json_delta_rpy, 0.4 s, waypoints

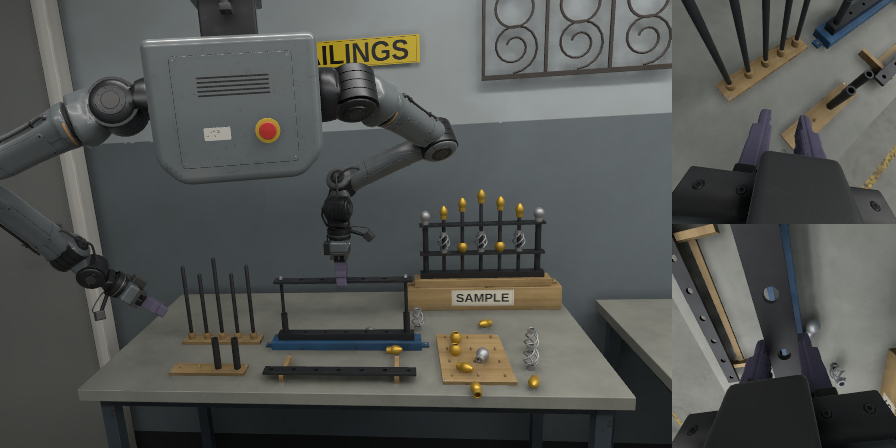R 279 -224 967, -1 1 -100, 97 -25 -2, 32. L 276 288 937, 32 -64 -70, -89 -45 0, 29. Base. Camera -1088 -66 1468, 97 -11 -24, -12 -99 -6

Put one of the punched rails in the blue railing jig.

{"right": {"position": {"x": 0.5, "y": -0.6, "z": -56.7}, "rotation": {"roll": 0.0, "pitch": -0.1, "yaw": 0.0}, "grip": 0.00}, "left": {"position": {"x": 0.2, "y": 0.0, "z": 0.0}}, "base": {"forward": -0.1, "left": 0.1, "turn_left": 0.0}}
